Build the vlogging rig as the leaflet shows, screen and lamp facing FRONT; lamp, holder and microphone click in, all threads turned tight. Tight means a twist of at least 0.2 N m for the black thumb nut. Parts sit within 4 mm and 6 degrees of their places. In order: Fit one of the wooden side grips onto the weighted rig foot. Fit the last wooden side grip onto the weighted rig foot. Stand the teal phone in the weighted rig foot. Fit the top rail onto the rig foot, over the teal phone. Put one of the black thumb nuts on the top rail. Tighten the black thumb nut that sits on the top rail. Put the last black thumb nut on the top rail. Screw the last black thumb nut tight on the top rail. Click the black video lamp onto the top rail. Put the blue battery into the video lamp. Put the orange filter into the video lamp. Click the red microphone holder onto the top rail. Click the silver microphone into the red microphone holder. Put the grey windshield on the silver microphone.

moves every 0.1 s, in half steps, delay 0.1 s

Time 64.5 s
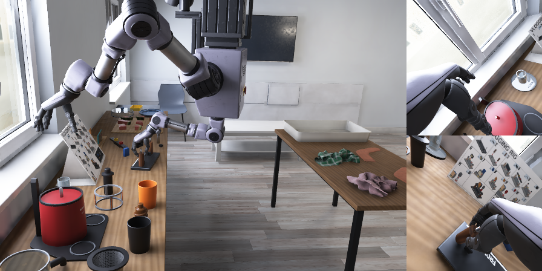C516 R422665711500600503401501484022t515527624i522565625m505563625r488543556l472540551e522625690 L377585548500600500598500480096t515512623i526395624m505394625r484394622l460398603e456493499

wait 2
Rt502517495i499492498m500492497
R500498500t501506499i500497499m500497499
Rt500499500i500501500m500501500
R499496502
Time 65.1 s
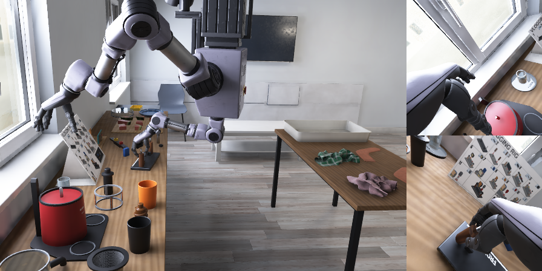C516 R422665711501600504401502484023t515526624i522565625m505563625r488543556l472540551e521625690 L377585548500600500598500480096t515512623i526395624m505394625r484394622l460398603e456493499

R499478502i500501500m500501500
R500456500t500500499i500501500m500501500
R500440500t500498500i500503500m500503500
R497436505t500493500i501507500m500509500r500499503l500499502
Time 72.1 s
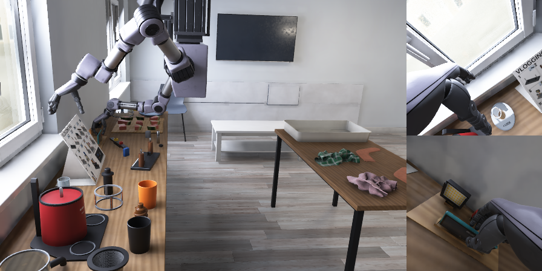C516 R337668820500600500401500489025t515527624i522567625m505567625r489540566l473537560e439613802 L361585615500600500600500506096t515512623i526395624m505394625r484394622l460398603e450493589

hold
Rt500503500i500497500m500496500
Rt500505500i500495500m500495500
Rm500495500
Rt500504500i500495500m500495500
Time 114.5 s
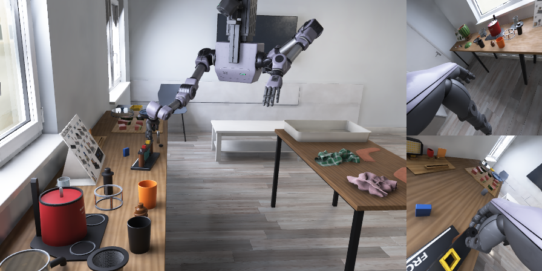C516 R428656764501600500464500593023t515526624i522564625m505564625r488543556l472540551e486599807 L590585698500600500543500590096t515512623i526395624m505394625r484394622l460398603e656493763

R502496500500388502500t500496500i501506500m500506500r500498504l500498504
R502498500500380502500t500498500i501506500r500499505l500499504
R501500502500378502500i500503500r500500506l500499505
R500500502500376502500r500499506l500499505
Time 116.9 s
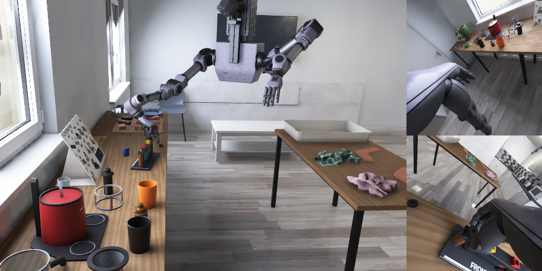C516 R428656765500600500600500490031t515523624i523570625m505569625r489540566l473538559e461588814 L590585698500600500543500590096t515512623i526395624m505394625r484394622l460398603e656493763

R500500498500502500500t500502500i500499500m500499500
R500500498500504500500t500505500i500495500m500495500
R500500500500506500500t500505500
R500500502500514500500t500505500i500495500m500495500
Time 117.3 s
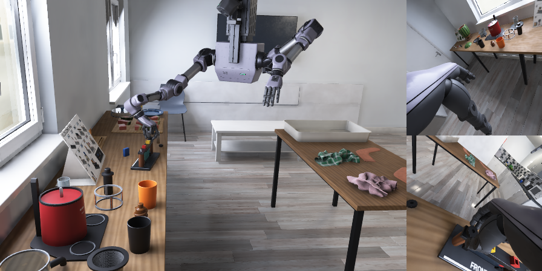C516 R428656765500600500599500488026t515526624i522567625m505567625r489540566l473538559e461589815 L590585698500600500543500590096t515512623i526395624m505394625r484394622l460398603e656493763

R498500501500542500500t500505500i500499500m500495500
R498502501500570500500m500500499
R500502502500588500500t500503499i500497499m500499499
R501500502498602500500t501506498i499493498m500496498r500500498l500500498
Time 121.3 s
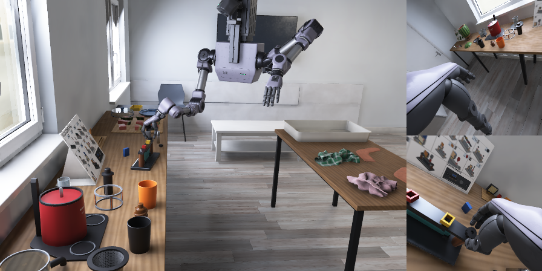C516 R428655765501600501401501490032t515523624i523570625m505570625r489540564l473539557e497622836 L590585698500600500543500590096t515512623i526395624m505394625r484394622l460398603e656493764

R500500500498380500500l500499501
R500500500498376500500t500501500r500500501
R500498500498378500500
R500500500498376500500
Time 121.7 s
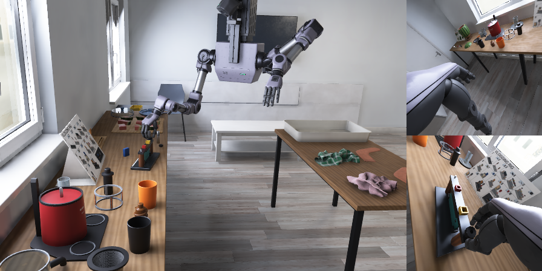C516 R428655765500600501435501424032t515523624i523570625m505570625r489540566l473538559e489624848 L590585698500600500543500590096t515512623i526395624m505394625r484394622l460398603e656493764

R498498500499378498500
R498500500499376496500
R496498499499378496500
R498498500499380498500
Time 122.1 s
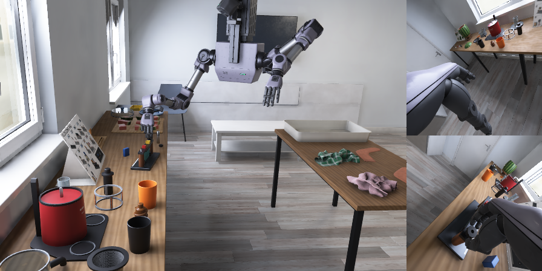C516 R428655765499600501518501402031t515524624i523570625m505570625r489540566l473538559e470616852 L590585698500600500543500590096t515512623i526395624m505394625r484394622l460398603e656493764

R498496500499378498500
R499498498500392498500
R501500496500410498500
R502504499502426499500
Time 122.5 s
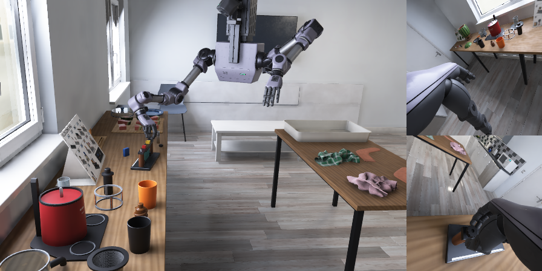C516 R427655765499600499589501454031t515524624i523570625m505570625r489540566l473538559e461600827 L590585698500600500543500590096t515512623i526395624m505394625r484394622l460398603e656493763

R502504500502436499500
R502500499502460499500
hold
hold
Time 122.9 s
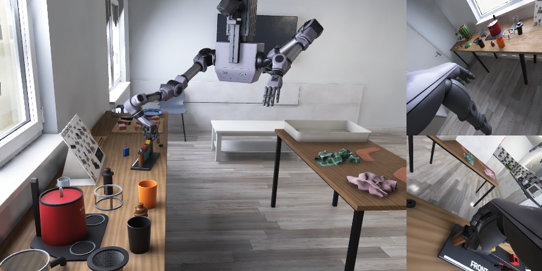C516 R428656765500600500599500490031t515524624i523570625m505570625r489540566l473538559e460587814 L590585698500600500543500590096t515512623i526395624m505394625r484394622l460398603e656493763

R502500500500500500500
hold
R500500502
hold
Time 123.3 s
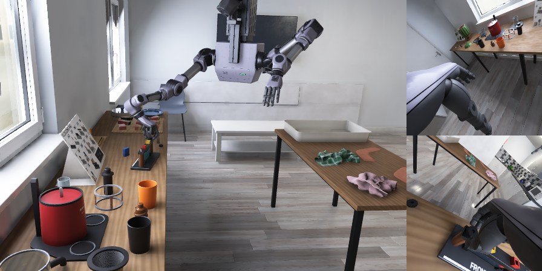C516 R428656765500600500599500490031t515524624i523570625m505570625r489540566l473538559e461588814 L590585698500600500543500590096t515512623i526395624m505394625r484394622l460398603e656493763

hold
R500500498500502500500t500503500i500496500m500496500
R500500498500504500500t500505500i500495500m500495500
R500500500500506500500i500495500m500495500
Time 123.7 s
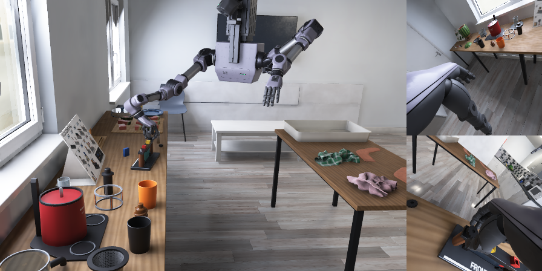C516 R428656765500600500599500489028t515525624i522568625m505569625r489540566l473538559e460588814 L590585698500600500543500590096t515512623i526395624m505394625r484394622l460398603e656493763

R500500502500514500500t500505500i500495500m500495500
R498502501500540500500t500504500i500499500m500494500
R498502501500566500500t501500500i500498500m500499500
R500500502500584500500t501504498i500495498m500497498r500500499
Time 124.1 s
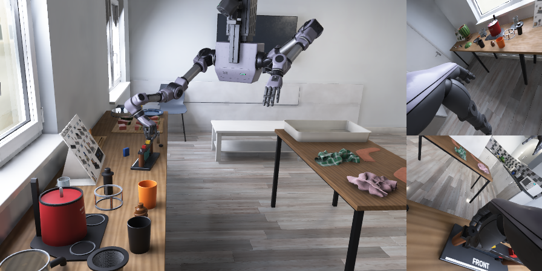C516 R428656765500600500595500470021t515530625i522566626m505565626r489540566l473538559e461594820 L590585698500600500543500590096t515512623i526395624m505394625r484394622l460398603e656493763

R500502502500602500500t501509497i499492498m500495497r500500497l500500498
R500500500500614500500t501512497m500493497
R500500500498622500500r500500497l500500497
R500500500498624501500t501511497i499492498m500495498r500500497
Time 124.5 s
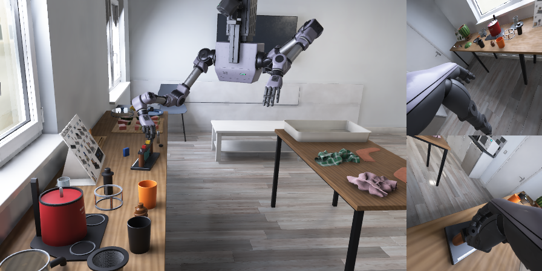C516 R428656765500600501540501408019t515531624i522566626m505564625r489540563l473538557e466613848 L590585698500600500543500590096t515512623i526395624m505394625r484394622l460398603e656493764

R500500500498624501500l500500498
R500500500498622501500r500500497l500500498
R498500500498622501500r500500497l500500498
R499500498500624502500
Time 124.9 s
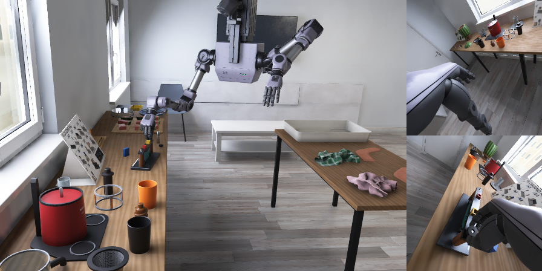C516 R428656765501600500455500411019t515530624i522565626m505563625r489540560l473538554e483623852 L590585698500600500543500590096t515512623i526395624m505394625r484394622l460398603e656493763

R498500500501624502500t502511497r500501497l500501498
R499500498502622500500
R499500498502620500500
R499500498503622503500m500498499r500501499l500501499
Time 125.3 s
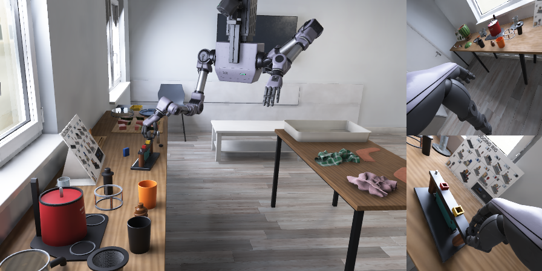C516 R428656765501600499405501468018t514530624i522564625m505562624r488541557l473538553e495623841 L590585698500600500543500590096t515512623i526395624m505394625r484394622l460398603e656493763

R499500498504622501500
R499500498502620500500
R497500497502622500500t503512497m500498500r500501499l500501499
R496498499504622501500
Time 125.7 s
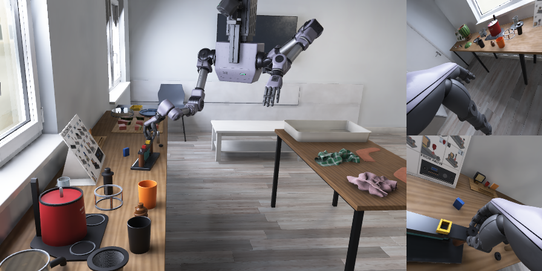C516 R428657765500600499415501552018t513530624i522564625m505562624r488542556l472539552e496615823 L590585698500600500543500590096t515512623i526395624m505394625r484394622l460398603e656493763

R498498500502610499500
R496498499502598499500t505513496i500495498
R498498501502576499500
R498498501500540498500
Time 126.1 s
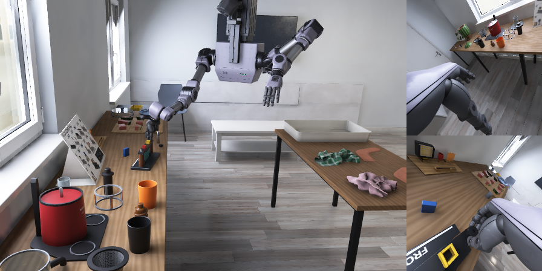C516 R428656764499600500474500597018t513530624i522565625m505563625r488543555l472540551e485596805 L590585698500600500543500590096t515512623i526395624m505394625r484394622l460398603e656493763

R497498503500512498500t506511497i499493498m500496498
hold
hold
R496498501500498498500t502507498i500496499m500499499
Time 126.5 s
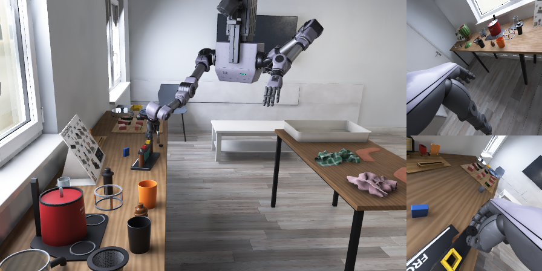C516 R428657764500600500484500599018t515530624i522565625m505563624r488543555l472540551e481589801 L590585698500600500543500590096t515512623i526395624m505394625r484394622l460398603e656493764

R496498501500496500500t499501500i500499500m500500501
R496498501500492500500t499500500i500501500m500501500
R498498501500484498500t500499500m500501500
R498496500500454498500i500501500m500501500
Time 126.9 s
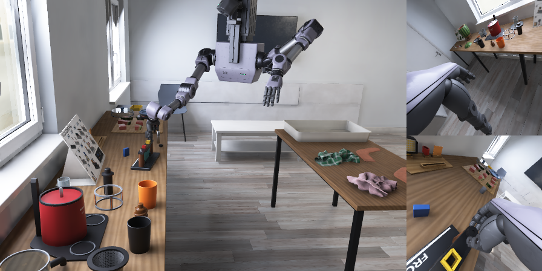C516 R428656765500600500480500598021t513528624i522566625m505564625r488543555l472540551e482590802 L590585698500600500543500590096t515512623i526395624m505394625r484394622l460398603e656493763

R500494500500420500500t501500500i500502500m500501500
R504496501500396500500t500497500i500504500m500503500
R503498503502386500500i500502500
R501500502502380500500t500497499i500501500m500502500
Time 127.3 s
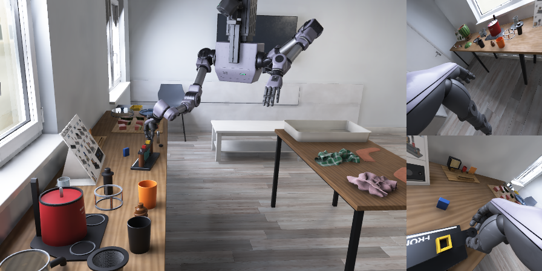C516 R428655764500600500422501563027t514526624i522569625m505568625r488543555l472540551e493610817 L590585698500600500543500590096t515512623i526395624m505394625r484394622l460398603e656493763

R501500502500376500500t500499500m500502500r500499503l500499502
R500500502500376500500t501499500i500501500r500498506l500499504
R500500502500376502500r500498508l500499504
R500500500500378502500r500498506l500499505
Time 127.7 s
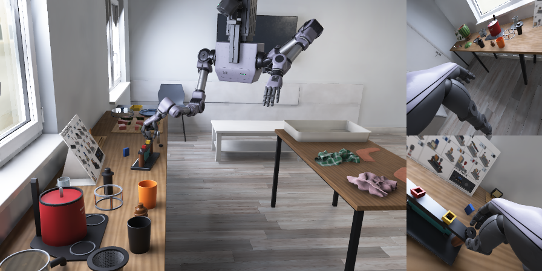C516 R428655765501600501400501491030t514524624i522569625m505569625r488541559l473539554e498620831 L590585698500600500543500590096t515512623i526395624m505394625r484394622l460398603e656493763

R500500500500376500500r500499505l500499504
R500500500498378500500l500499504
R500500500498376500500
R500500500499376498500
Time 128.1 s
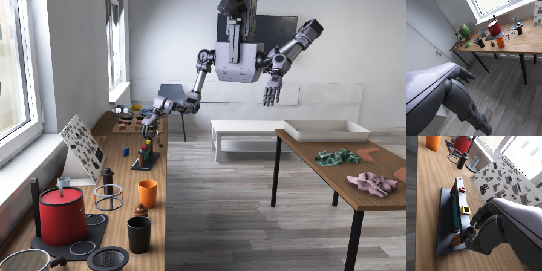C516 R428655765499600501443500418030t515524624i523570625m505570625r489540565l473538559e489624848 L590585698500600500543500590096t515512623i526395624m505394625r484394622l460398603e656493764

R498498500499376498500
R498498500499376498500
R500500500499376498500
R498498500499378498500
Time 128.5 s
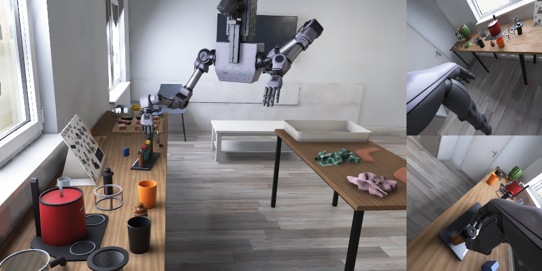C516 R428656765499600501538501408030t515524624i523570625m505570625r489540566l473538559e467614849 L590585698500600500543500590096t515512623i526395624m505394625r484394622l460398603e656493763

R496496499500378498500
R499498498500390498500
R503500497501412496500
R502504500501428496500
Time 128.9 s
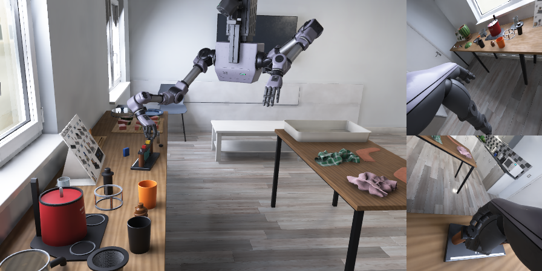C516 R427656765499600500588501453030t515524624i523570625m505570625r489540566l473538559e461603832 L590585698500600500543500590096t515512623i526395624m505394625r484394622l460398603e656493763

R502502499500434498500
R502500499500456500500
hold
R501500502
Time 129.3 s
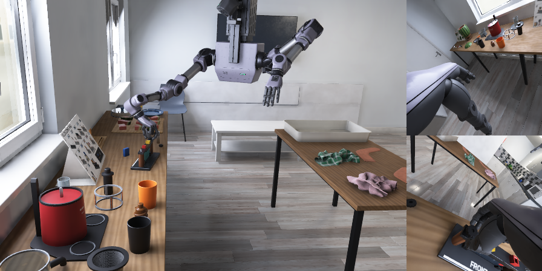C516 R428657765500600499599500489030t515524624i523570625m505570625r489540566l473538559e461588814 L590585698500600500543500590096t515512623i526395624m505394625r484394622l460398603e656493763

hold
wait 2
Rt500502500i500497500m500497500
R500500500500504500500t500504500i500496500m500495500
R500500500500506500500i500496500
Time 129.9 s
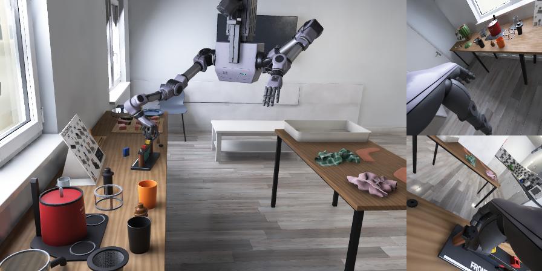C516 R428656765500600500599500489028t515525624i522568625m505568625r489540566l473538559e461588815 L590585698500600500543500590096t515512623i526395624m505394625r484394622l460398603e656493763

R500500502500514500500t500503500i500496500m500495500
R498502500500540500500t500503500i500495500m500495500
R500502502500566500500i500501500m500499500
R500500502500584500500t500499500i500499499m500499499
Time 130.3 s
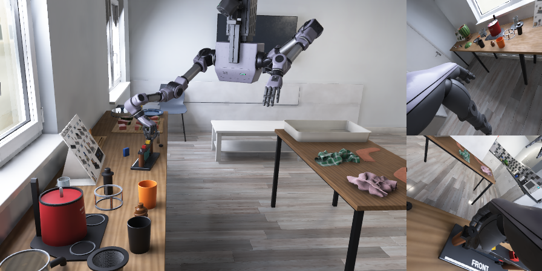C516 R428656765500600500595500469021t515528624i522565626m505564626r489540566l473538559e461598825 L590585698500600500543500590096t515512623i526395624m505394625r484394622l460398603e656493764

R500502502500600500500t501504499i500496499m500496498r500500499l500500499
R500502502498616500500t501509498i499493499m500493498r500500497l500500497
R501500502498620500500t501511497i499492498m500493498
R500500502498624500500r500500497
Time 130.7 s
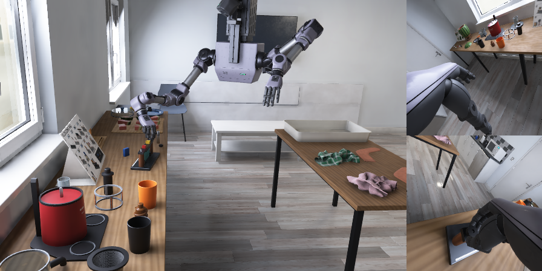C516 R428656765500600501549501413019t515530624i522565626m505563625r489540564l473538558e466613848 L590585698500600500543500590096t515512623i526395624m505394625r484394622l460398603e656493764

R500500500498622500500t502510497i499492498m500493497r500500497l500500498
R500500500498622501500l500500498
R500500500500624502500t502511497r500500497l500500498
R500500500500622502500m500494498r500501497l500500498
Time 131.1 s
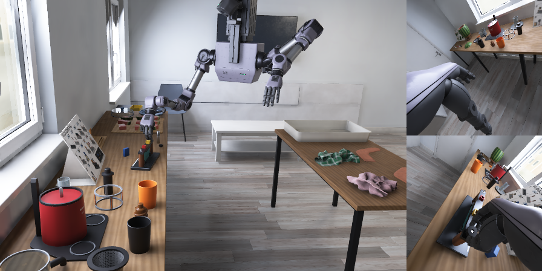C516 R428657765501600501474501403018t515530624i522565625m505562625r489540561l473538555e478621853 L590585698500600500543500590096t515512623i526395624m505394625r484394622l460398603e656493764

R500500500501622502500
R500500498501622502500m500495498r500501498l500501498
R499500498501622502500
R499500498501620502500
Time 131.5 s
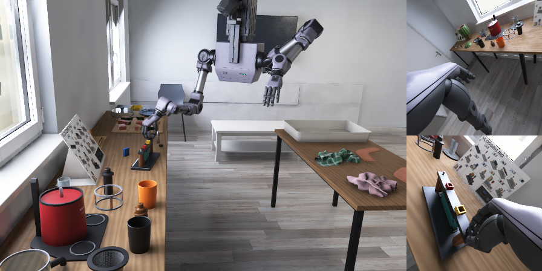C516 R428657765501600499405501468018t515530624i522564625m505562625r488541557l473538553e497622837 L590585698500600500543500590096t515512623i526395624m505394625r484394622l460398603e656493763

R499500498504622501500r500501499l500501499
R499500498504622501500
R499498498504624501500
R498498500502622500500i500495498r500501499l500501499
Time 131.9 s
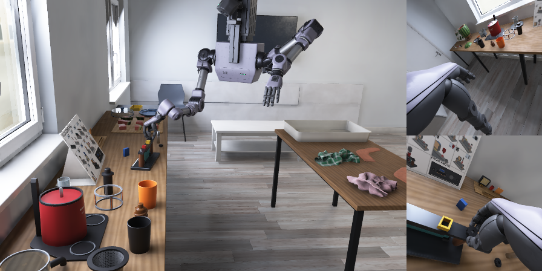C516 R428657765501600499415501552018t514529624i522563625m505561625r488542556l472539552e493611817 L590585698500600500543500590096t515512623i526395624m505394625r484394622l460398603e656493763

R498498500502610500500
R496498499502596500500
R496498499502576500500
R498498500502540500500
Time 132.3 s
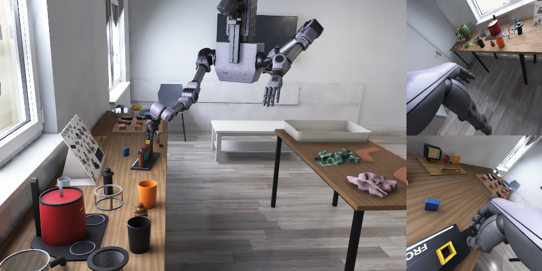C516 R428657765500600499467500594018t513529624i522564625m505562625r488543556l472540551e485596805 L590585698500600500543500590096t515512623i526395624m505394625r484394622l460398603e656493763

Rt505512497
R498498501
hold
hold
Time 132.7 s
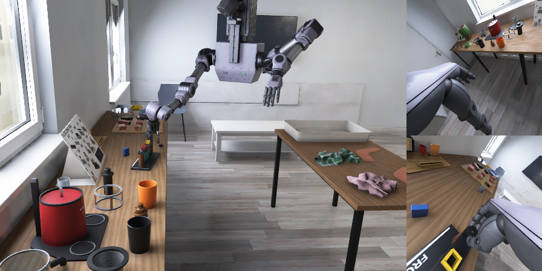C516 R428657765500600500484500599018t514529624i522564625m505562625r488543556l472540551e481589801 L590585698500600500543500590096t515512623i526395624m505394625r484394622l460398603e656493764

R496498501500498500500t502507498i500496499m500497499
R496498501500496500500t500501500i500499500m500499500
R496498501500494500500t500499500i500501500m500501500
R496498499500486500500
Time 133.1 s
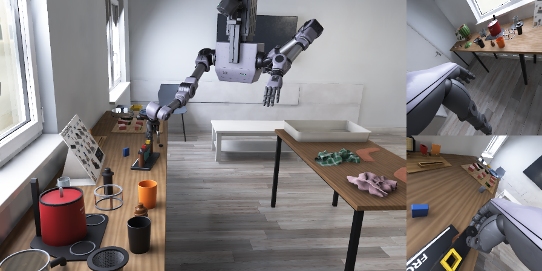C516 R428657765500600500482500598020t514528624i522564625m505562625r488543556l472540551e482590802 L590585698500600500543500590096t515512623i526395624m505394625r484394622l460398603e656493763

R499496498500454500500t501500500i500501500m500502500
R500494500500422500500t501500500i500502500
R502494500500402500500t500497500i500504500m500503499
R500496500500388500500
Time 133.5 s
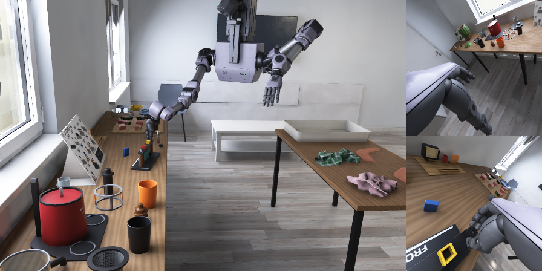C516 R428656764500600499454501589023t515527624i522566625m505565625r488543556l472540551e487600808 L590585698500600500543500590096t515512623i526395624m505394625r484394622l460398603e656493763

R502500500502380500500i500502500m500502500
R501502504501376502500m500503500r500499504l500499503
R500500502500376502500r500499505l500499504
R500500502498378501500t501500500i500501500m500502500r500499505l500499504
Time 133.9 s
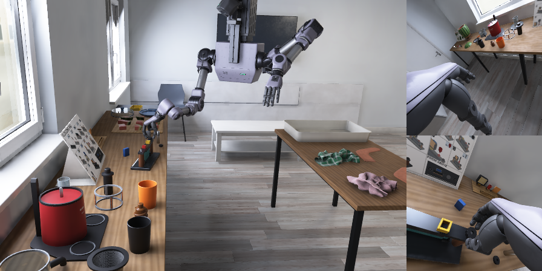C516 R428656765501600501401500514029t514524624i522569625m505568625r488542557l472540552e498620831 L590585698500600500543500590096t515512623i526395624m505394625r484394622l460398603e656493764

R500500500498378500500t501499500r500499505l500499505
R500500500498378500500r500499505
R498498500498378500500r500499504l500499504
R500500500498378500500r500499503
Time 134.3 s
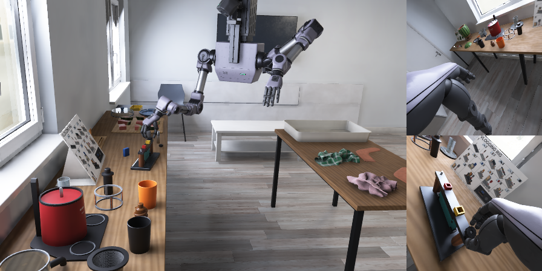C516 R428655765500600501425501434031t515524624i523570625m505570625r489541564l473538558e489624848 L590585698500600500543500590096t515512623i526395624m505394625r484394622l460398603e656493764

R500500500498376500500
R500500500499378498500
R498498500499378498500
R496498499499378498500
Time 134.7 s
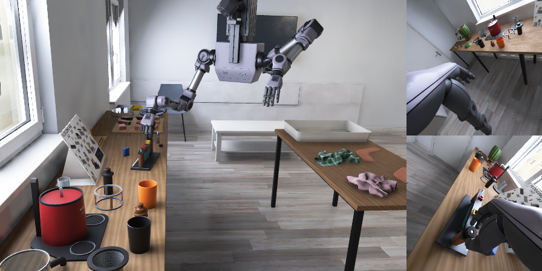C516 R428656765499600501505501400031t515524624i523570625m505570625r489540566l473538560e470617852 L590585698500600500543500590096t515512623i526395624m505394625r484394622l460398603e656493764

R496498499499380496500
R499498498501380496500
R499498498500392498500
R502500499500412498500
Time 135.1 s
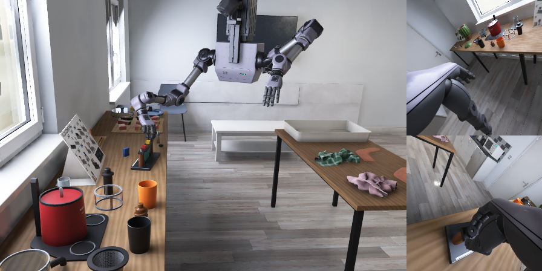C516 R428656765499600500579501439031t515524624i523570625m505570625r489540566l473538560e461603832 L590585698500600500543500590096t515512623i526395624m505394625r484394622l460398603e656493763

R502502500500428498500
R500504498502436499500
R502502499502454499500
R504498499502478499500
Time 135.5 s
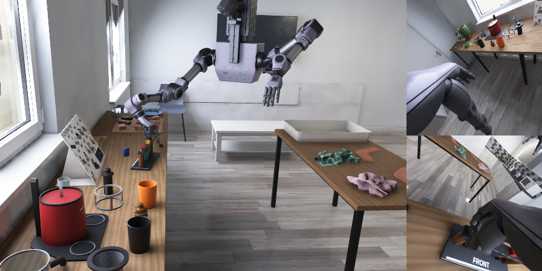C516 R427657765499600499598500480031t515524624i523570625m505570625r489540566l473538560e461592819 L590585698500600500543500590096t515512623i526395624m505394625r484394622l460398603e656493763

hold
R500498500
hold
Rt500503500i500497500m500497500
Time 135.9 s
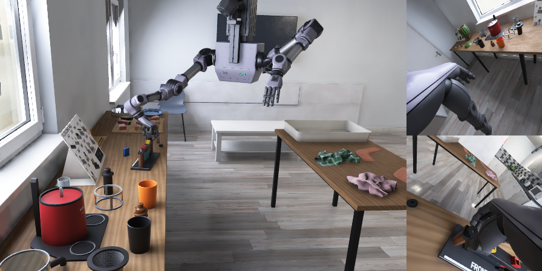C516 R428656765500600500599500489031t515524624i523570625m505570625r489540566l473538560e460587814 L590585698500600500543500590096t515512623i526395624m505394625r484394622l460398603e656493763

R500500500500502500500t500504500i500496500m500496500
R500500500500506500500
R500500500500510500500t500503500i500496500m500496500
R500500500500532500500t500503500i500496500m500496500
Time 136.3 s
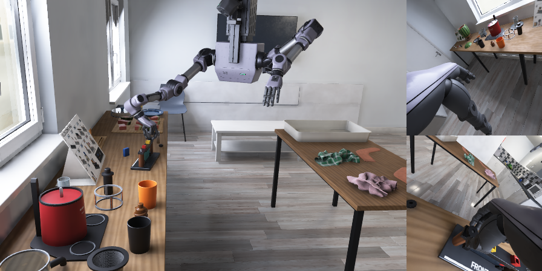C516 R428656765500600500599500486023t515528624i522566625m505566625r489540566l473538560e461589816 L590585698500600500543500590096t515512623i526395624m505394625r484394622l460398603e656493763

R498502500500560500500i500501500m500501500
R499502504500578500500t500503500
R500500502498596500500i500497499m500498499
R502500500498610500500t500506499i499493499m500495499r500501498l500500498
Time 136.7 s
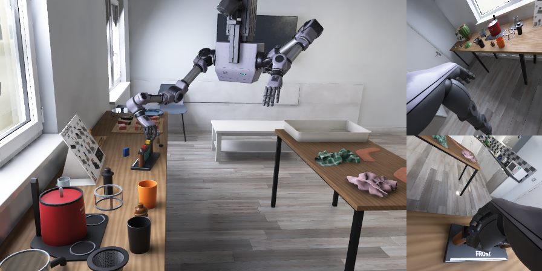C516 R428657765499600501578501437022t515530624i522567625m505566625r489540566l473538560e462605835 L590585698500600500543500590096t515512623i526395624m505394625r484394622l460398603e656493764

R502502500498618500500t501510497i499491498m500492498r500500497
R500502500498622500500t502511496m500494498l500500497
R500500500498624500500t502512496m500494498r500500497
R500500500498624501500r500500497l500500498
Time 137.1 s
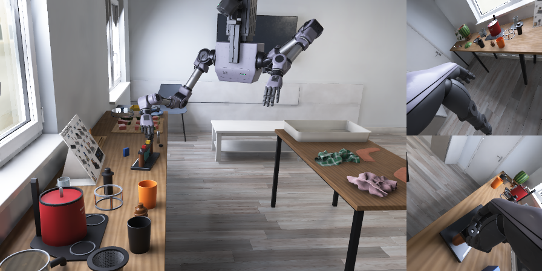C516 R428657765500600501514501401019t515530624i522565625m505563625r489540563l473538557e468615850 L590585698500600500543500590096t515512623i526395624m505394625r484394622l460398603e656493764

R500500498500622502500m500495499l500500498
R500500498500624502500r500500497l500500498
R499500498500624502500
R499500498501624502500t502513497r500501497l500501498
